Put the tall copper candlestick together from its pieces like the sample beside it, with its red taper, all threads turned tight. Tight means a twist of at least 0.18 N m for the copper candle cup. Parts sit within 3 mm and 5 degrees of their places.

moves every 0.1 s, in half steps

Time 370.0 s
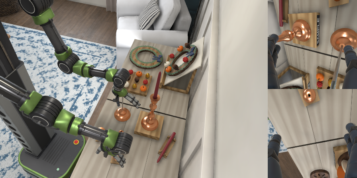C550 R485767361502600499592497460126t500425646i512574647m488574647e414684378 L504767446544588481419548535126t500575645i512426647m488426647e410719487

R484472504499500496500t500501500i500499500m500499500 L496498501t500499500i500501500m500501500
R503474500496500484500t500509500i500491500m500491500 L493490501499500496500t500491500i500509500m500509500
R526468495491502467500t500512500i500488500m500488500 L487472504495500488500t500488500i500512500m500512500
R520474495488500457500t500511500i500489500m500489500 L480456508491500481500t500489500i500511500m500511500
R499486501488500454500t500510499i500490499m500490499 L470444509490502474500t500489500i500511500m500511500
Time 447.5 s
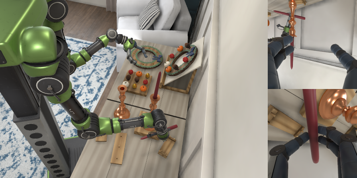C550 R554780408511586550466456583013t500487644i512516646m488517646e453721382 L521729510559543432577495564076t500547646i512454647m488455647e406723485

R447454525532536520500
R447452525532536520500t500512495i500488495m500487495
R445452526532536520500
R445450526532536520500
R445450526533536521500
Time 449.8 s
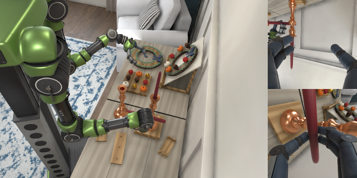C550 R531758420524561576527421555013t500487644i512516646m488517646e436723379 L521729510559543432577495564076t500547646i512454647m488455647e406723485

R444446530530534521500
R443444533532534523500
R445444535533534524500
R446444536532532525500
R448442537533532527500
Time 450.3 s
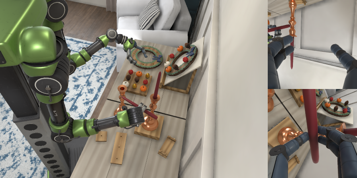C550 R521747426534549581550418528013t500487644i512516646m488517646e425723378 L521729510559543432577495564076t500547646i512454647m488455647e406723485

R449440539534530525500
R450440540534530525500
R452442542534528525500
R454442545534528528500
R456444546534526528500
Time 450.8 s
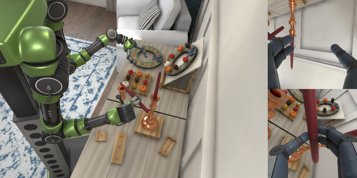C550 R513735434543537583567426498013t500487644i512516646m488517646e416722376 L521729510559543432577495564076t500547646i512454647m488455647e406723485

R457444548534526528500
R458444549534526528500
R458446549536524530500t500512496i500488495m500487495
R460450551536524530500
R460452551536522530500
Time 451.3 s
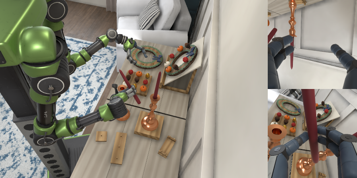C550 R506724443551527582577444470013t500486645i512515645m488516646e408720372 L521729510559543432577495564076t500547646i512454647m488455647e406723485

R461458552537522531500
R463460551537522531500
R463466551535520533500
R463472551535518533500
R463480551534518534500
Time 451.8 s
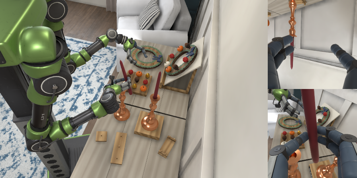C550 R500716451557520580581469450013t500486645i512515645m488516646e402717364 L521729510559543432577495564076t500547646i512454647m488455647e406723485

R465488551534516534500
R467498547531516534500
R470504541526512531500
R478508529517508522500
hold
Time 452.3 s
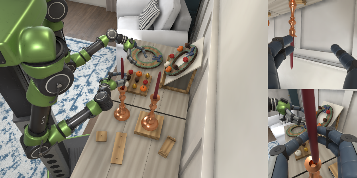C550 R494715459561518577579498439013t500486645i512515645m488516646e403715356 L521729510559543432577495564076t500547646i512454647m488455647e406723485

R493502510504502504500
R494502505
hold
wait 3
R495500507
hold
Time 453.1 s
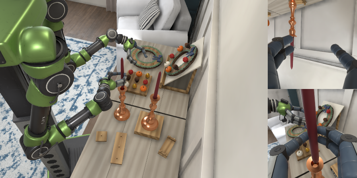C550 R494715460561517577578500438013t500486645i512515645m488516646e403715355 L521729510559543432577495564076t500547646i512454647m488455647e406723485

hold
R494502505
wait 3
R494512508499500501500
R494524511
R494532511
